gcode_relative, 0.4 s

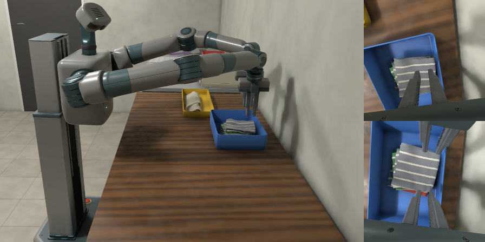R 780 -23 135, 4 16 -99, 100 -2 3, 18. L 783 94 138, 3 -9 -100, 100 -2 3, 20. Base. Camera 494 -1491 676, -2 93 -37, 100 3 2

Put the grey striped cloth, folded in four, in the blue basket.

T1 G91 G1 X-17.2 Y-1.9 Z14.3
T2 G91 G1 X-18.2 Y2.0 Z15.1
